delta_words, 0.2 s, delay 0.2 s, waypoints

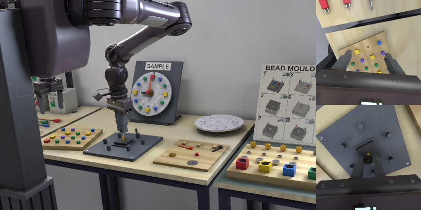R -171 495 1457, 1 100 0, -63 0 78, 22. L -473 441 1615, 0 100 0, 68 0 73, 80. Base. Camera 571, -2 27 96, 100 7 0

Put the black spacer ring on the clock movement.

R down 19 near 1 tipaway 0 close 22 L right 0 tipaway 0 B500500500
